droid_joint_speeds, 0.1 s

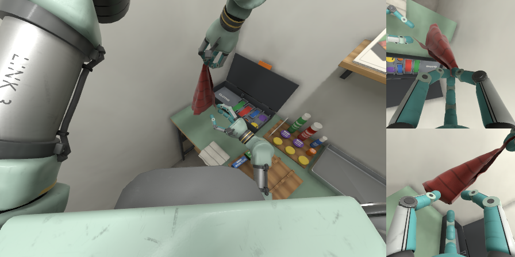R joints -5 3 10 117 93 -56 20, 493 -138 1023, 79 61 7, 54 -75 38, 47, tips 0 -31 147, 27 16 146, -27 16 146. L joints 123 -14 -116 65 139 -98 7, 563 -90 1220, 37 21 -91, 1 97 23, 0, tips 0 9 145, 4 -5 144, -6 -3 144. Torso joints 468. Base. Head -3 56. Camera 96 -6 1492, 55 -3 -83, -5 -100 0

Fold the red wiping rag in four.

[0.11, -0.04, -0.03, -0.07, -0.13, 0.04, -0.04, 0.67, 0.000, 0.000, 0.000, 0.000, 0.000, 0.000, 0.000, 0.000, 0.000, 0.00, 0.00, 0.00, 0.00, 0.00, 0.00, 0.00, 0.82, 0.000, 0.000, 0.000, 0.000, 0.000, 0.000, 0.000, 0.000, 0.000, 0.000, 0.000, 0.000, 0.00, 0.00, 0.00]
